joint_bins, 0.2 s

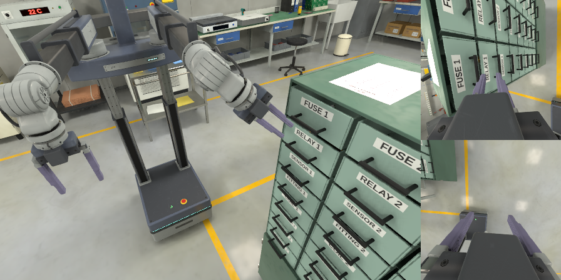R joints 8 126 168 0 -90 -8, 738 -266 1210, 0 0 -100, 0 -100 0, 80. L joints -7 166 219 -45 -81 4, 886 241 1282, 23 68 -70, -2 -71 -70, 23. Torso joints 959. Camera 1223 -93 1613, -73 29 -62, 42 90 -8

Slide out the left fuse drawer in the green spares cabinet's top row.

131 127 127 128 128 125 255 126 130 130 112 129 129 74 128
